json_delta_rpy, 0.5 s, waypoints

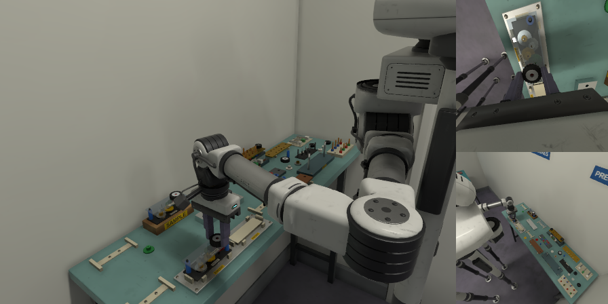R 506 285 871, 1 0 -100, 100 0 1, 37. Base. Camera 85 733 1347, 59 -71 -39, -78 -62 -5

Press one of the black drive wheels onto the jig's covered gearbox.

{"arm": {"position": {"x": -0.1, "y": -0.4, "z": -16.4}, "grip": 0.24}, "base": {"forward": -0.1, "left": -0.2, "turn_left": 0.0}}
